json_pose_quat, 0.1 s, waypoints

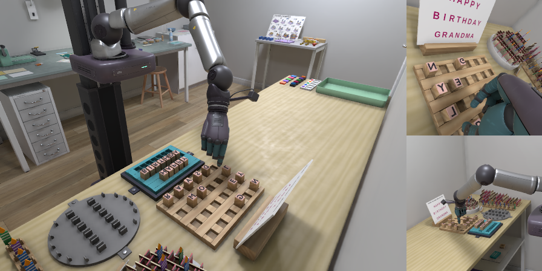R 683 -54 76, -1 -1 -100, 59 -81 0, 14, tips 15 26 124, 15 68 126, 7 44 74, -10 40 66, -22 39 60. Camera 1024 -537 503, -55 66 -51, 76 65 2
{"arm": {"position": [0.683, -0.054, 0.076], "rotation": [0.001, 0.951, 0.310, -0.006], "gripper": 0.014, "thumb": [0.015, 0.026, 0.124], "index": [0.015, 0.068, 0.126], "middle": [0.007, 0.044, 0.074], "ring": [-0.010, 0.040, 0.066], "little": [-0.022, 0.039, 0.060]}}

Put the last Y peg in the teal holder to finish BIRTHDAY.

{"arm": {"position": [0.712, -0.046, 0.075], "rotation": [0.000, 0.862, 0.506, -0.003], "gripper": 0.015, "thumb": [0.015, 0.027, 0.124], "little": [-0.021, 0.039, 0.060]}}
